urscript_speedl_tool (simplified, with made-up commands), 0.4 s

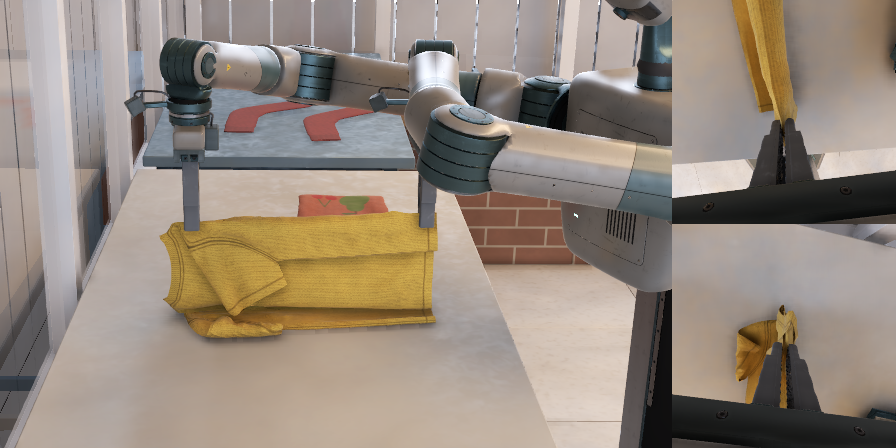R -221 627 1690, 0 100 0, -9 0 100, 7. L 158 628 1724, 0 100 0, -9 0 100, 4. Base. Camera 792, 1 35 94, 100 -2 0

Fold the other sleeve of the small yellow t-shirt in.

right: speedl(in_tool([0.000, 0.002, -0.002, 0.00, 0.00, 0.00]), a=5)
right: rq_move(239)
left: speedl(in_tool([0.000, 0.002, -0.002, 0.00, 0.00, 0.00]), a=5)
left: rq_move(251)
set_base([0.000, 0.000, 0.000])
